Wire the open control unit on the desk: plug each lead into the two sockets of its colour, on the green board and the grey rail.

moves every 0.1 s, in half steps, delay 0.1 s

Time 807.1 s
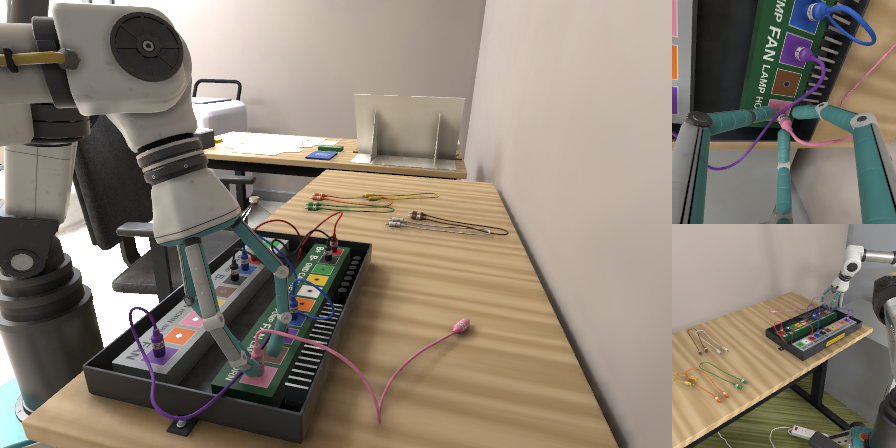C521 R482572336533594487582465454024t500481700i516509700m484509700e386504297

R516476497518500546500i499500500
R515476499518500546500
R512482502515500537500
R506488502509500522500
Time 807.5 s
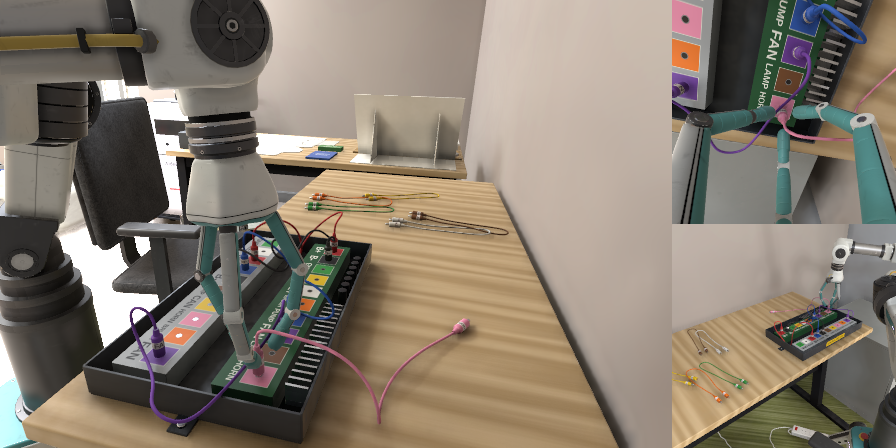C521 R483568336507600497588493452023t500482700i516509700m484509700e400501295

hold
R501500503
hold
hold
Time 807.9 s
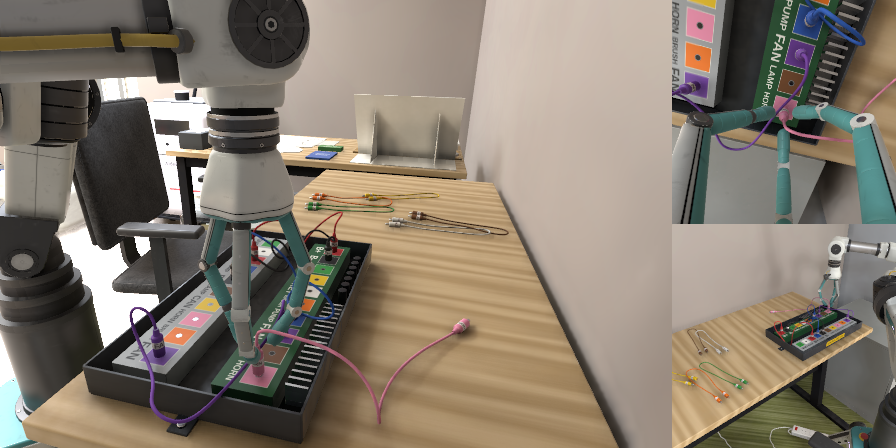C521 R483567336500600500588500452023t500482700i516509700m484509700e406500296

hold
hold
R499502502
R500502500
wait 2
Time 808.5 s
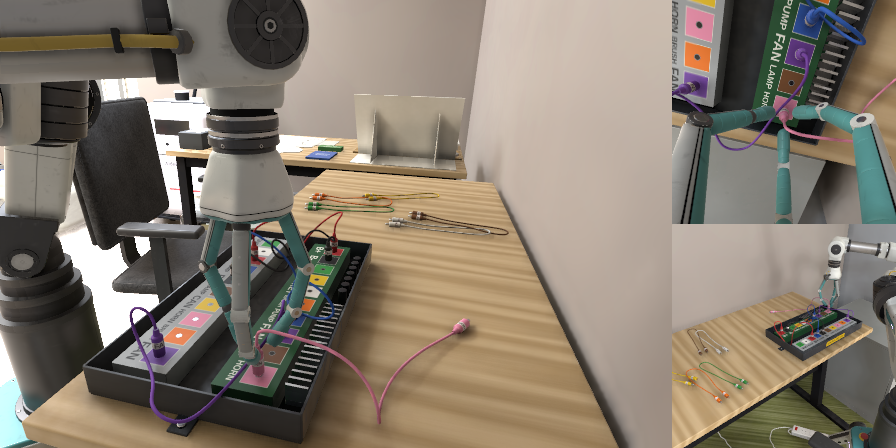C521 R483567336500600500588500452023t500482700i516509700m484509700e406500296

hold
R501502504
R500502506498502499500t500504500i497498500m503499500
Rt500506500i495497500m505498500
Rt500506500i495497500
Rt500505500i495497500m505497500
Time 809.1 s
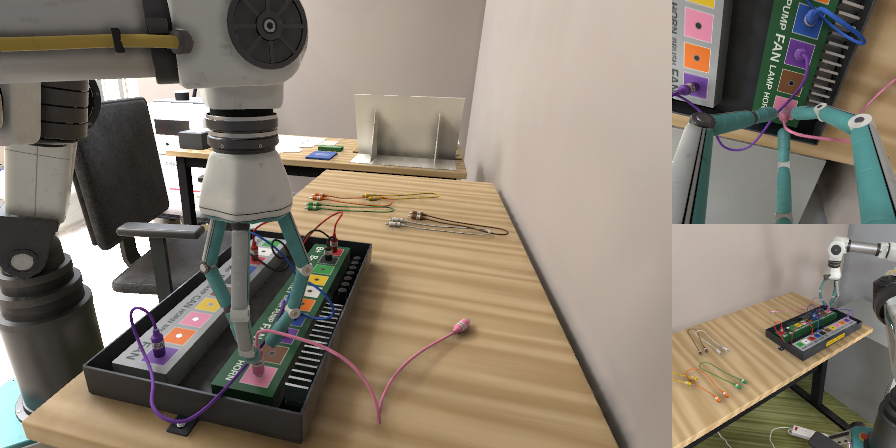C521 R483567336500600500587500451017t500486700i513508700m487508700e406500296

Rt500503499i497498499m502498499
Rt500507498i492495497m508495497
Rt500502499i498499499m501499499
Rt500504498i495497498m506497498
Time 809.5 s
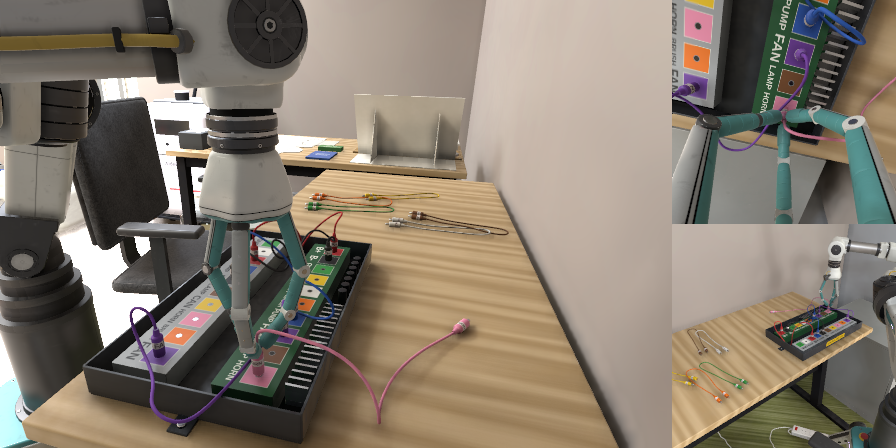C521 R483567336500600500587499451004t500492699i507504699m492504699e406500296

Rt500508497i490494496m510494496
Rt500510497i487493495m513493495
Ri488493495
Rt500507498i490494496m510494496
R501504503t500504499i493496498m507496498
R501506503e483506500
R499508502t500505498i492496497m508496497e483508500
R499510502i493496497m507496497
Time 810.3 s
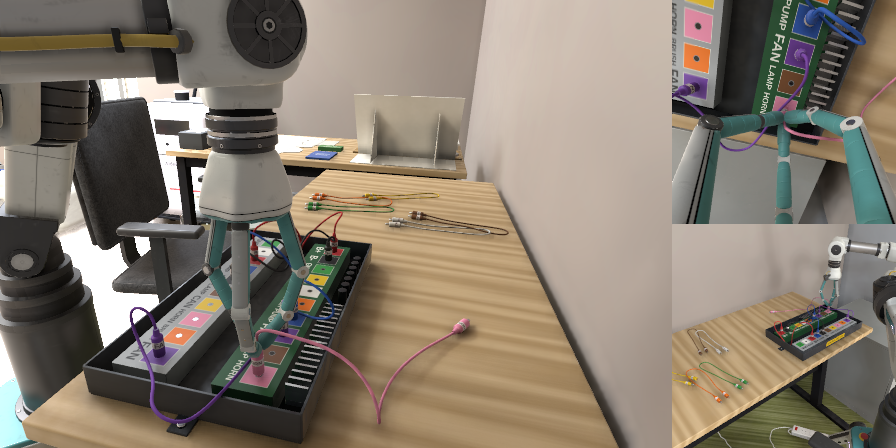C521 R483567336500600500587499451002t500493699i506503699m493504699e406500296

R501512504t500503499i495497498m505497498
R501514504
R501516504t500506498i491495497m509495497
R501518503t500509497i489494496m512493496
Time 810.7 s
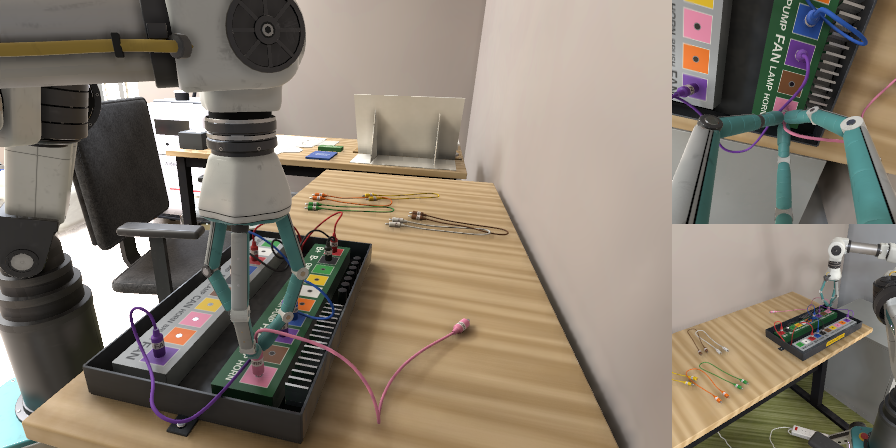C521 R483568336501600500587499451002t500493698i506503698m492504699e406501296

R501518503
R501520503i488493495m513493495
R501520503
R501518503i489494496m512493496
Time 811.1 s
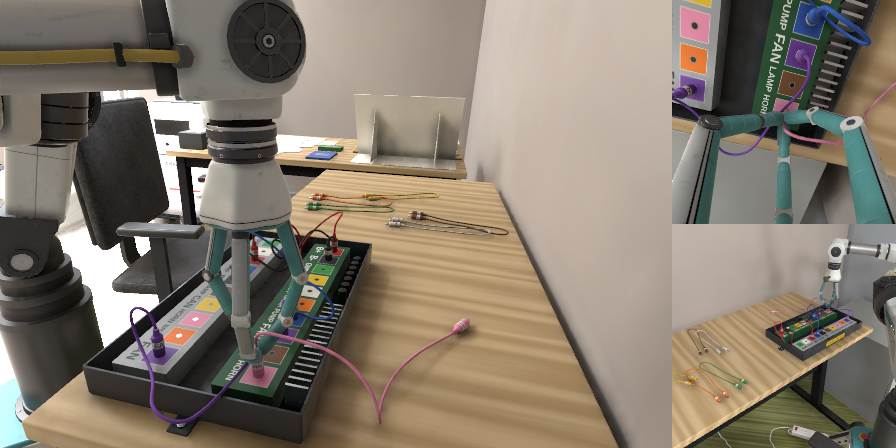C521 R483569336501600500587499451001t500494698i505503698m492504699e406501296

R499520502
R500522500t500509497i488493496m513492495
R500524500
R500526500
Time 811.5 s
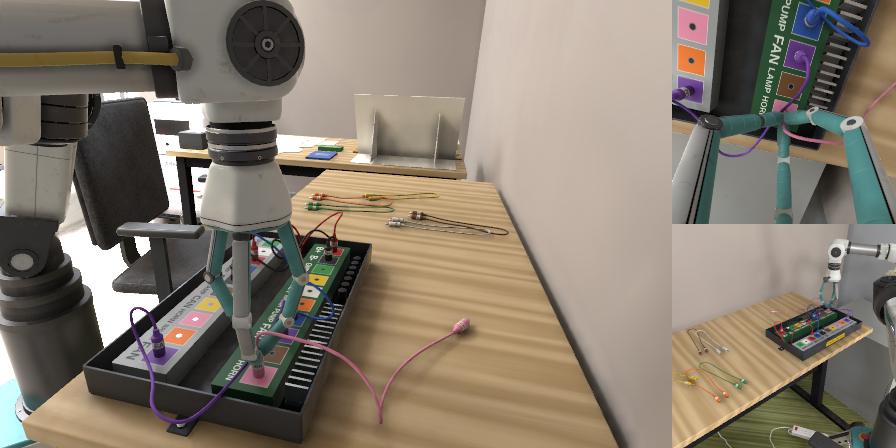C521 R483570336501600500587499451002t500494698i506503698m492505699e406501296

R500526500
R500528500
R500530500
hold
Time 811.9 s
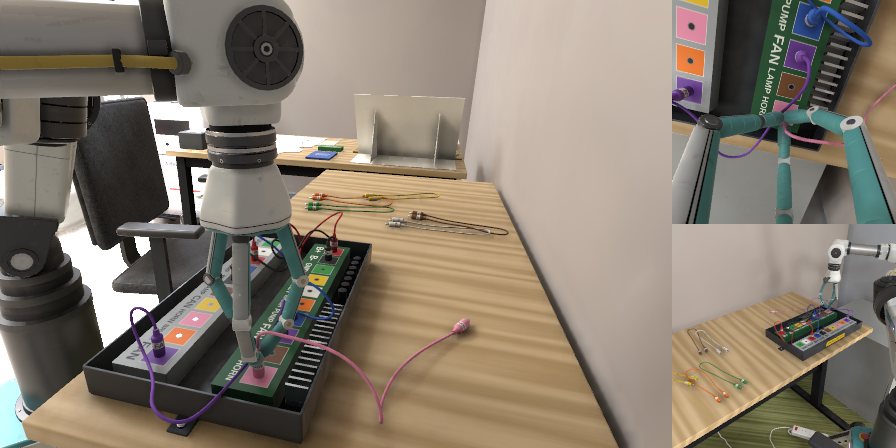C521 R483570337501600500587499451002t500494698i506503698m492505698e406501296

Rt500506499i490495497m511493497
Rt500504499i493496498m509495498
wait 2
R500532500
R500536500
hold
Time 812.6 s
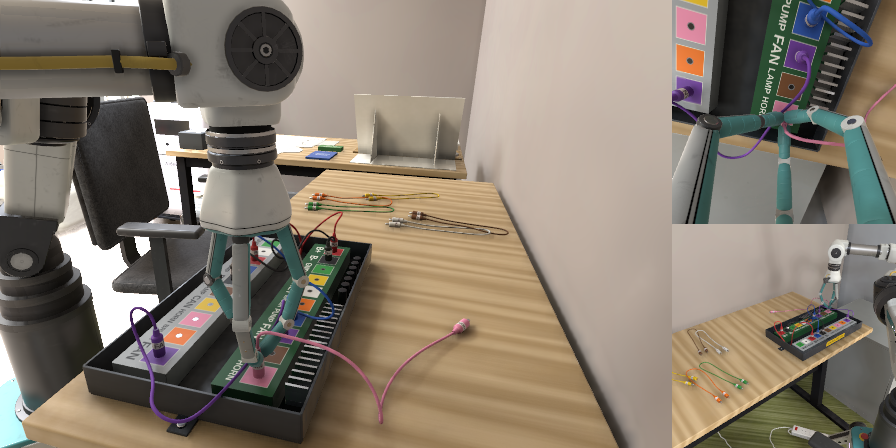C521 R483571337501600500587499451002t500494697i506503698m492505698e406501296

R500532500i493497498m508495498
R502518501t500501500i497499499m505496499
R501502503t500494501i504503501m498500501
R501498503t500489502i508505502m494503502
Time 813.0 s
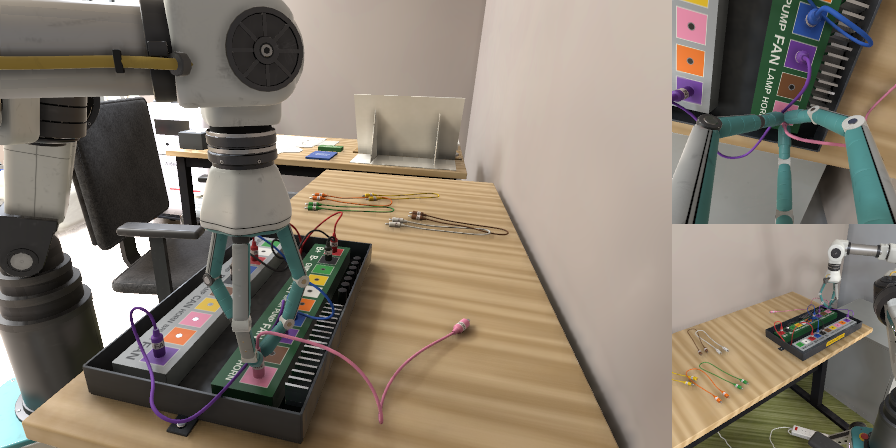C521 R483571337501600499587499451003t500494697i506503697m492505697e406501296

R501496503t500489502i509506502m493504502e484504499
R499486504m494504501e484506499
R500476506t500498500i502502500m498501500
R507460509503506499500
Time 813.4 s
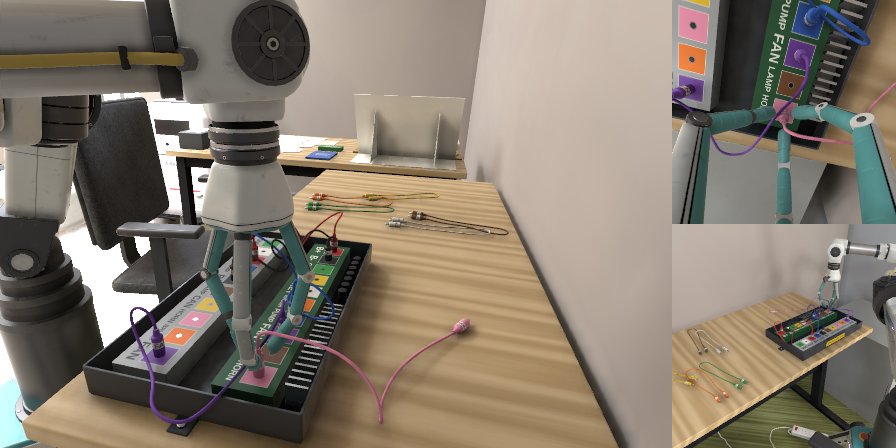C521 R483569336500600500587500451023t500482700i515509699m484509699e406501295

R515446512506516496500t500501500
R533442516512534491500
R545450522517550489500
R563472531524566487500e501514498
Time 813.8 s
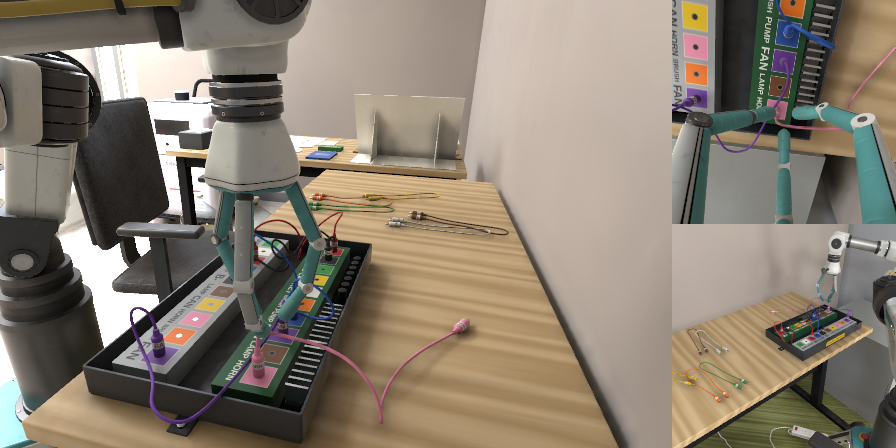C521 R487559338504600504580499440023t500483699i515509699m484509699e407501296

R573492534531578485500e496518499
R580510537537584485500e490518499
R580518537542584489500e488518498
R580524538545584492500e490518499
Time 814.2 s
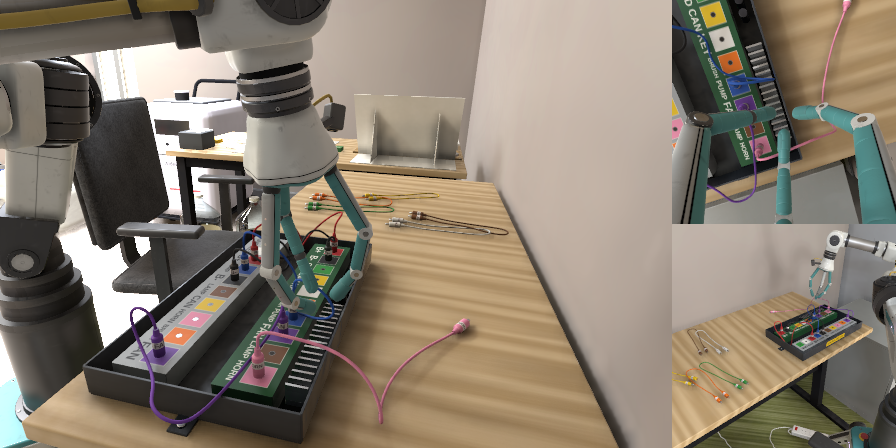C521 R501558345518597518543509410023t500483699i515509699m484509699e410503296

R582526539548582496500e492520497
R582526539551580499500e494520498
R582528539554578502500e496518499
R580534537557574505500e498520499
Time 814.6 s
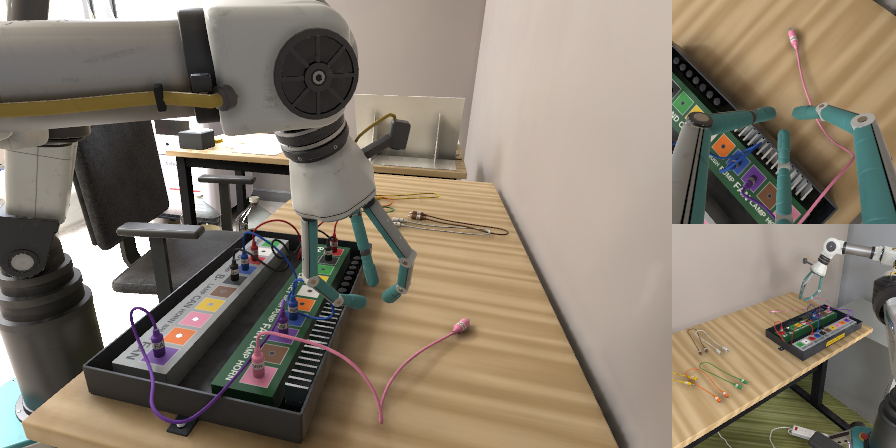C521 R516561353533588534495537407023t500483699i515509699m484509699e412506295

R577540535557568507500e503522499
R568544530552558508500e503524499
R556548528546548508500
R541544521534534506500
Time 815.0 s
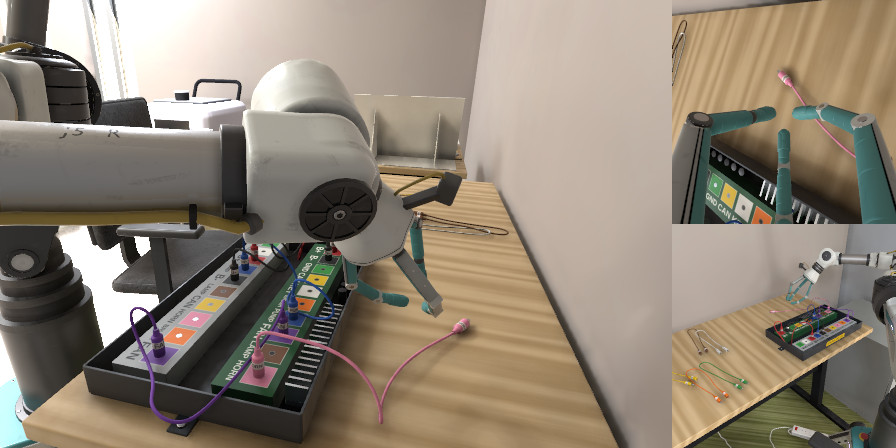C521 R531567359546576546459564435023t500483699i515509699m484509699e415509296

R527532514522522503500
R512518508
hold
hold
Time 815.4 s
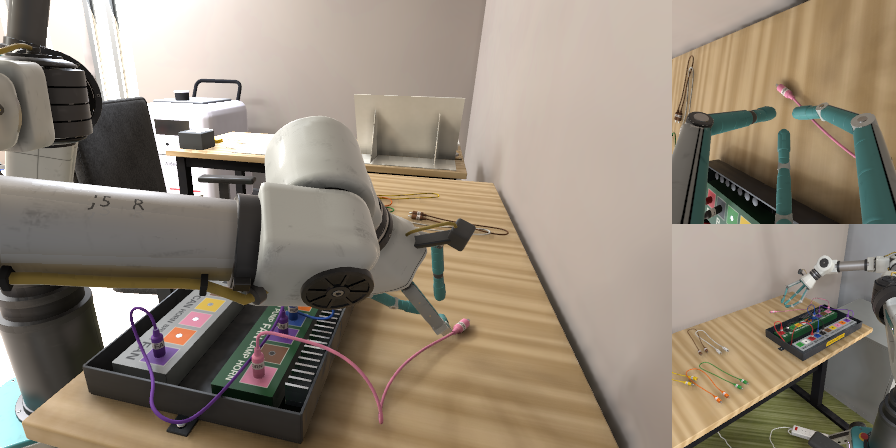C521 R535572362550571550450571450023t500483699i515509699m484509699e417511296

hold
hold
R501502503
hold
R501502504
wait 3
R508504507
R517510512
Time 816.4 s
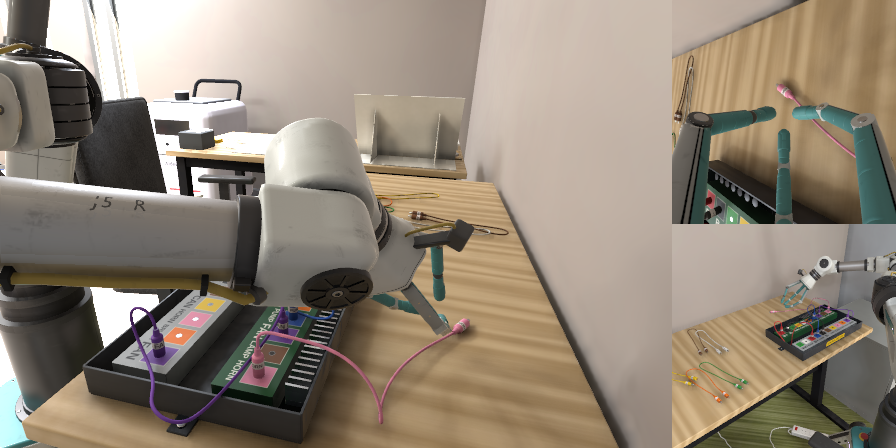C521 R535572362550571550450571450023t500483699i515509699m484509699e417511296

R531518519
R542524525
R551530530
R551536530500502500500
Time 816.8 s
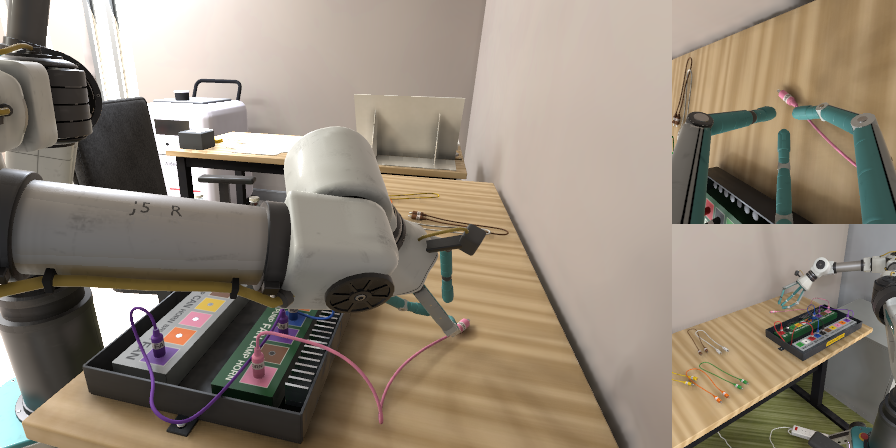C521 R540575365550571550450571450023t500483699i515509699m484509699e423512297

R541536527
R529532521
R516524514500500500500
R509520510
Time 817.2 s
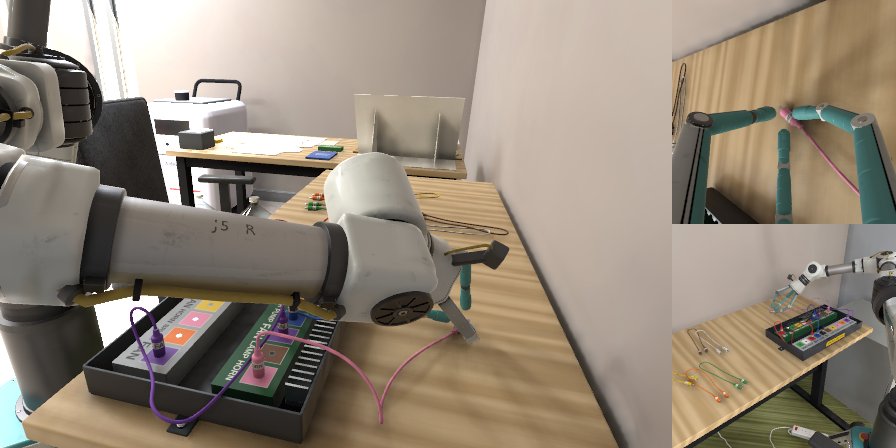C521 R548580369550571550450571450023t500483699i515509699m484509699e432512299

R504514506
R501510504t500503500i499499500m502499500
R499510504t500505500i497498500m504498500
R499510504t500505500
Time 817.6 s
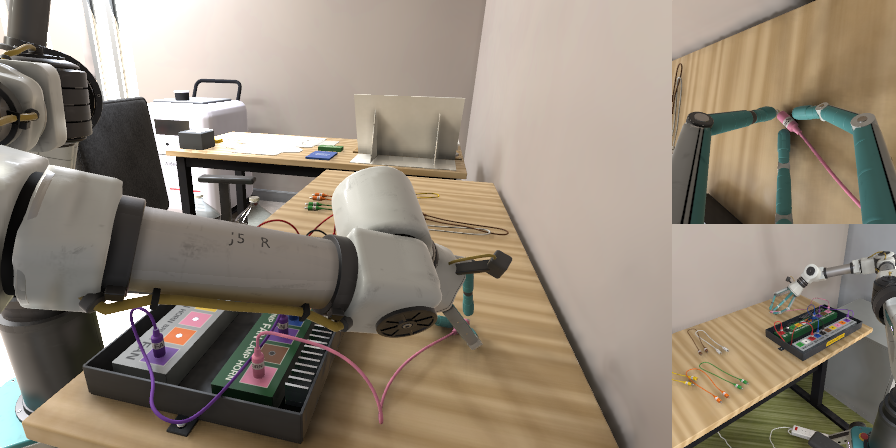C521 R549583370550571550450571450021t500484699i515509699m485509699e434513300

Rt500503500i497499500m504498500
Rt500501500i500501501m500501501
R501500503t500504499i495499499m505499499
R501494503t500505498i494498498m506498498
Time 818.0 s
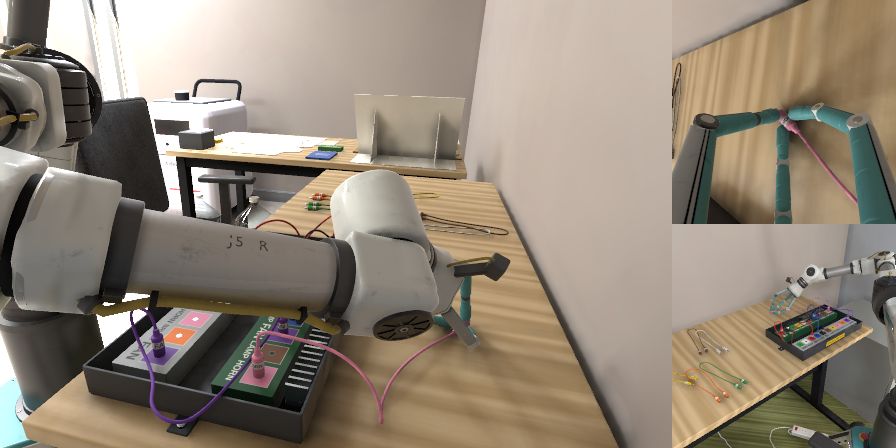C521 R549584370550571550450571450012t500488699i512505699m488505699e434513300

R501486503t500506498i493498498m507497498
R499478504t500503499i493497498m507497498
R493464502496496501500e479502493
R486446497492490504500i493497498m508498498e477502492
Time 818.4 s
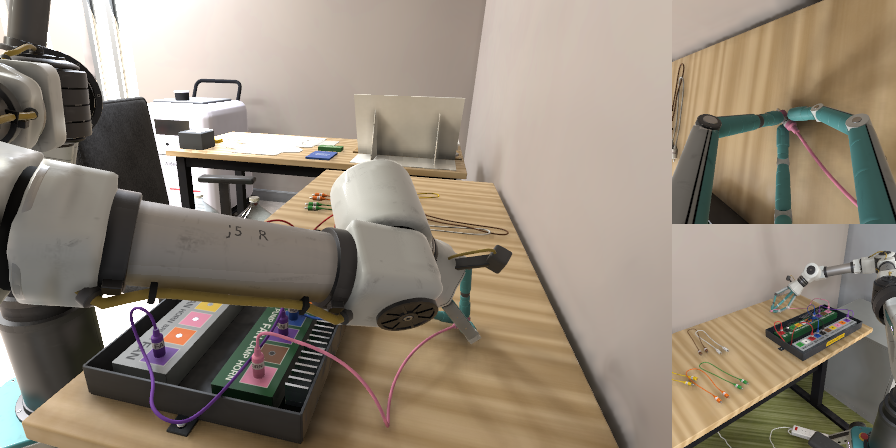C521 R549581370550571550450571450008t500493698i511505699m489505699e433512299

R470426489485480505500i493498498
R455416482480472508500
R441408480476462509500t500501500i492498498
R430408476475454510500
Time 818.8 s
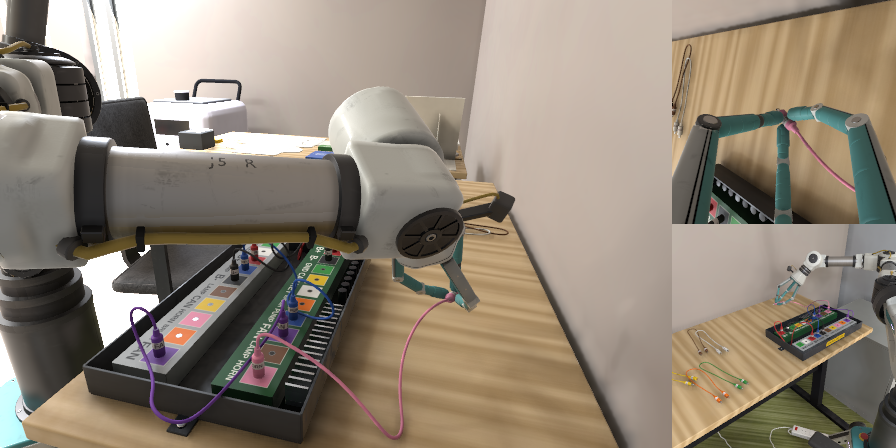C521 R542568367541577549455564438008t500493698i511505699m490505699e431512299

R421420470475446512500i492499497
R414436468476438515500m508498497e504500501
R406458465477432517500
R401478463481426519500m508499497
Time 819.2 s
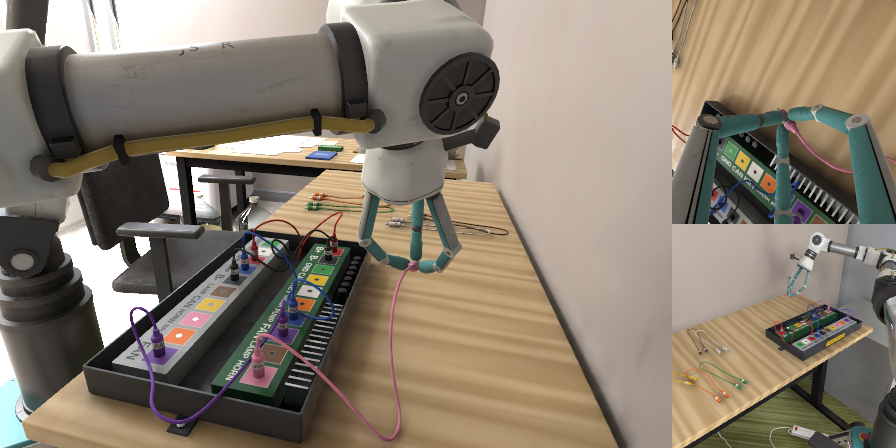C521 R526554361519586547476550417008t500493698i511505699m490505699e431510299

R396492459486422521500i492499498
R394500459492418523500
R393502461498418525500e500500500
R395504461504420525500e496498499
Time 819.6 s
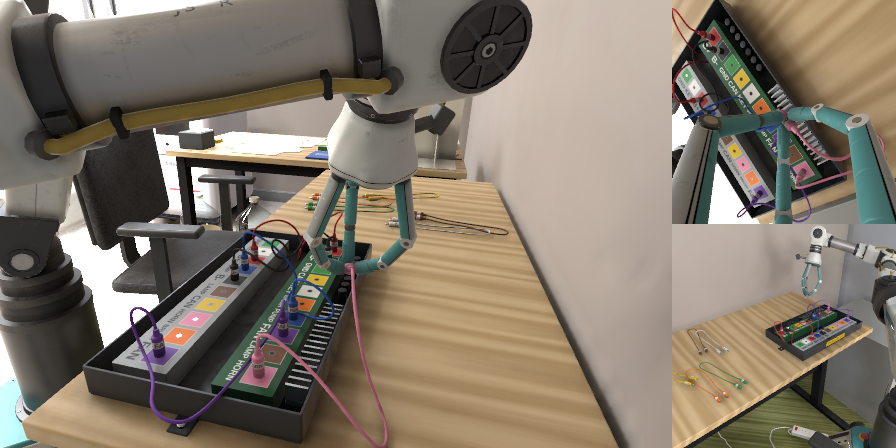C521 R504553353487590541514542410008t500493698i511506699m490505699e432509299

R408506466509432524500e486484497
R423506473512444521500e484476497
R436506478510452518500e484462499
R438504478513454517500t500500501e479444499
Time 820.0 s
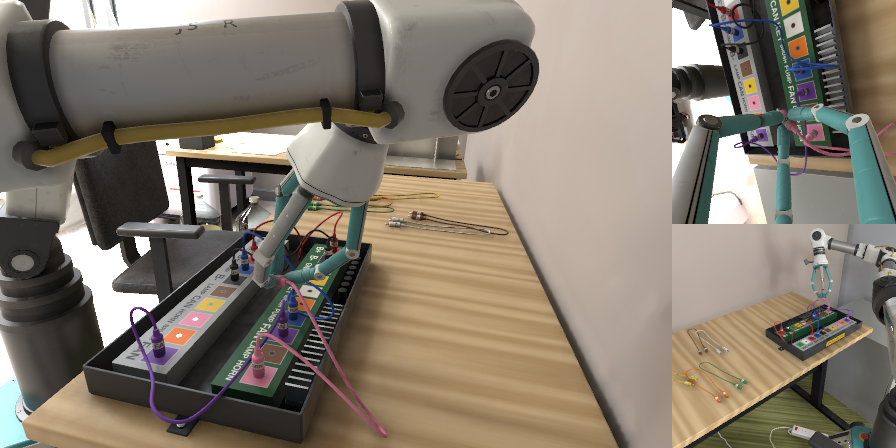C521 R486553346460585535542551425008t500493698i511506699m490505699e432507299

R432506476517454519500e478424503
R428506475520452522500m509499497e480412508
R423510473526452524500i493499498m507499498e485414512
R417520471531450528500t500499500i494500499m505500499e492420516
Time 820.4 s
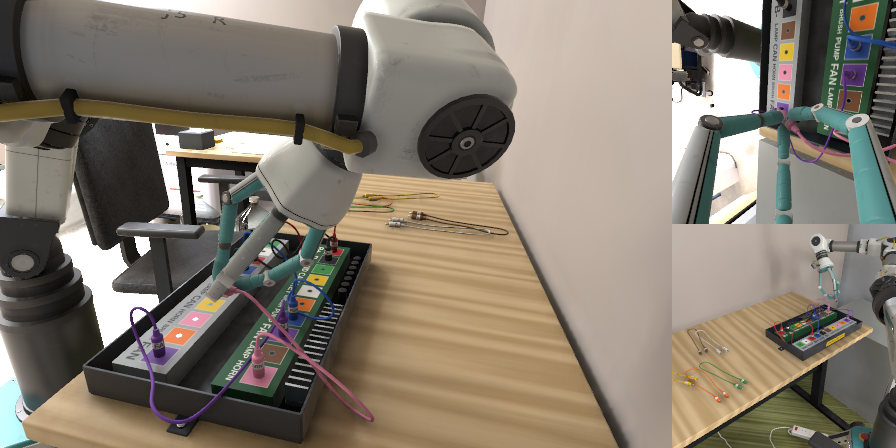C521 R472553341441575529555564446008t500493699i511506699m490506699e430496300

R419534472531454526500t500498500i495501499m504500499e500438517
R430550476530460523500i496500499m503500499e507468511
R445560481525470519500i498499499m502499499
R458566486519478513500t500498500i498499500m502499500
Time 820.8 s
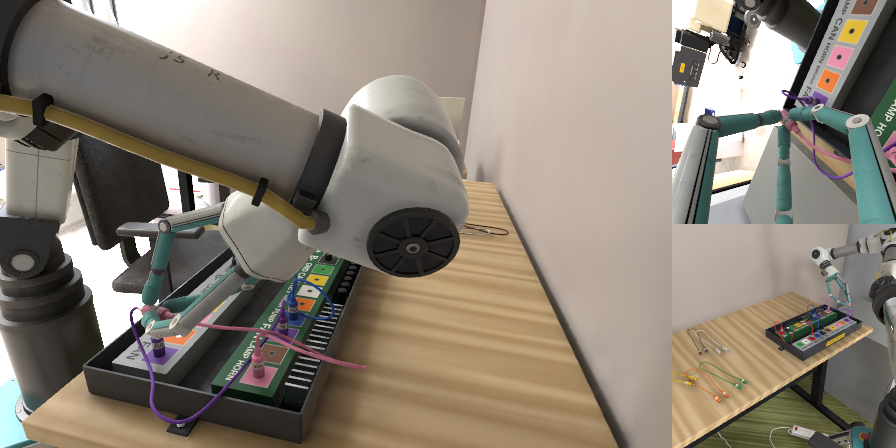C521 R457558335423560523555580475011t500491699i512506699m489506699e431485303

R472558490514486509500i497499500
R484538497507492505500
Ri496499500
Rm504499499
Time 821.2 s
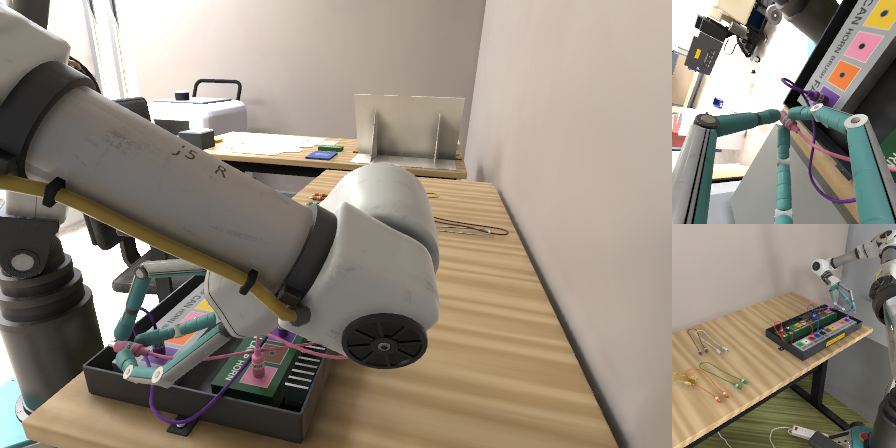C521 R452567333418553521552585486012t500489699i512505700m488506700e433488303

Ri495500499m504498499
hold
R501504503500500500500m505498499
R497516501
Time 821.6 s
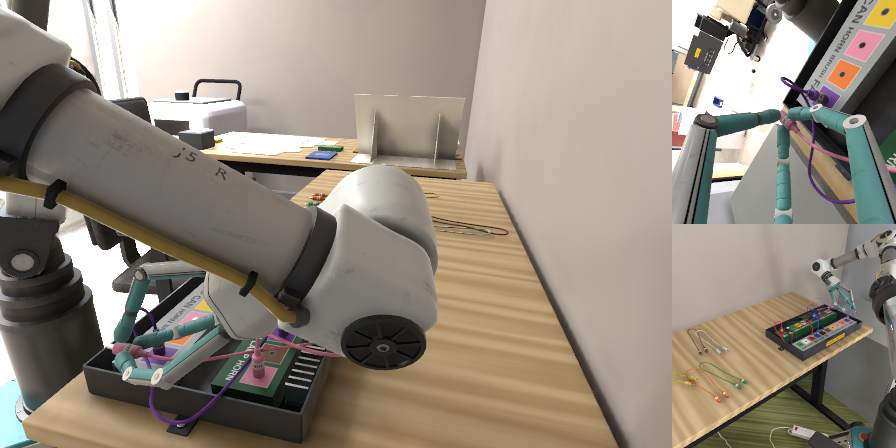C521 R451567333418554521552584486011t500489699i511505700m488506700e433488303

R496528499502498501500i495500498
R498534499i494500498m506498498
R499530502t500498500i496501498m504500498
R501524503i497502498
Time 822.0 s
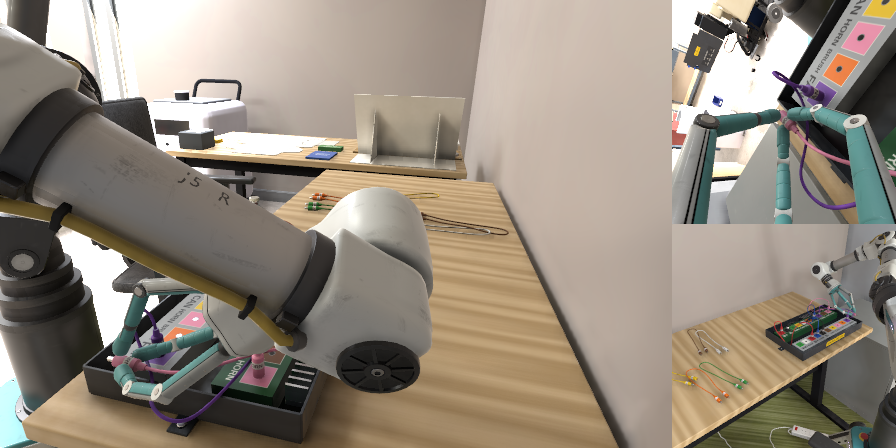C521 R451571333418553520552585488011t500489699i511505700m489506700e434490303

R501520503
R501516503i497501499m504500498
R501514504
hold
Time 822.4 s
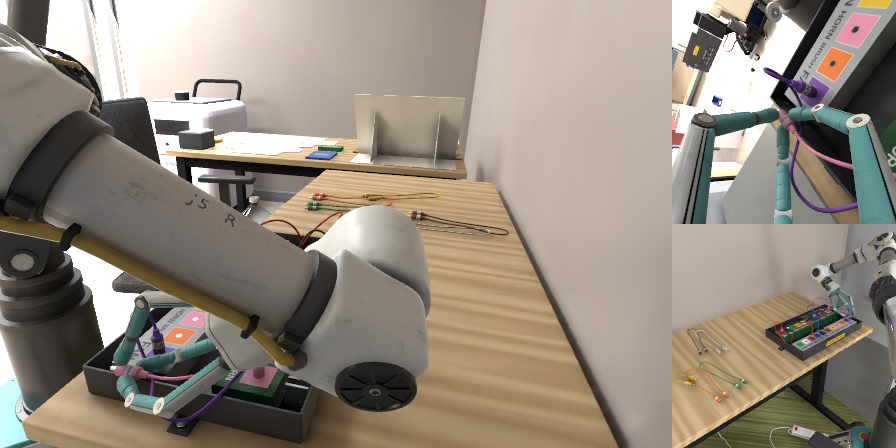C521 R451574333418553520551585488012t500487699i511506699m489505699e436491303

Ri497502500m503501499
R501504503i499504501m502501500
Rt500504499i496500500m505498499
Rt500506498i494499499m506497498
hold
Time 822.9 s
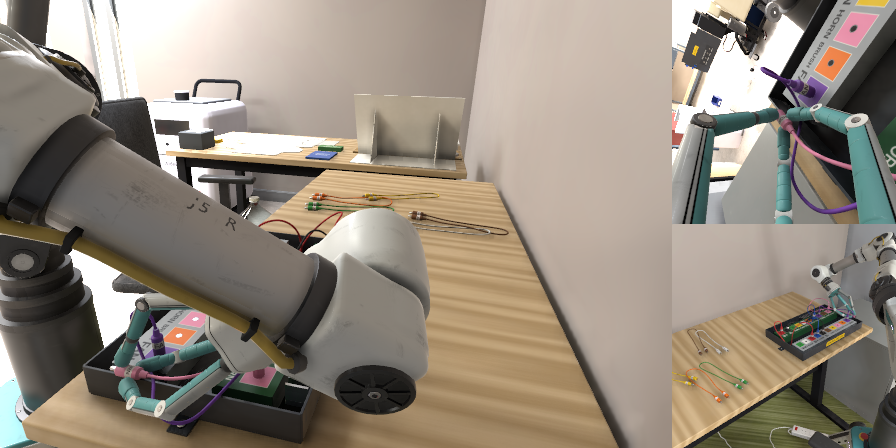C521 R451575333418553521552585488012t500486699i510504698m489506699e436491303

Ri494499498m506497498
hold
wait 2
Rt500503499i497500499m504499499
Rt500499500i501503500m500501500
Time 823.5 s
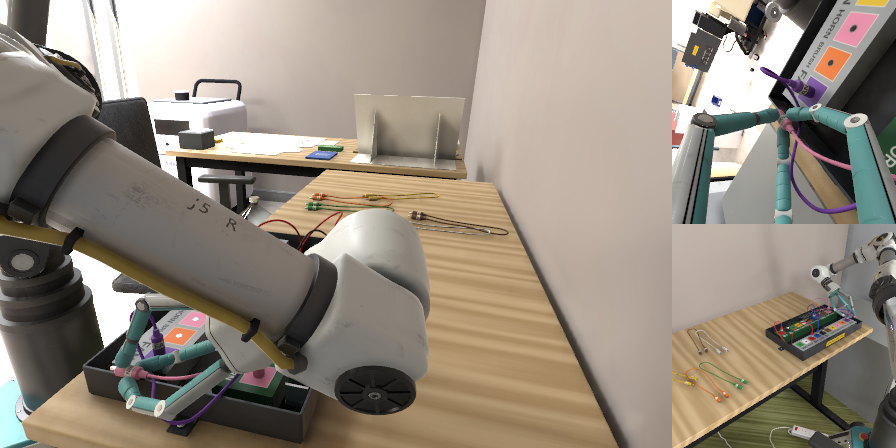C521 R451575333418553521552585488011t500487699i510504698m489505699e436491303

Rt500498500i503504501m498502500
R501504503t500501500i499502501m502500500
Rt500506499i494499499m508496498
hold
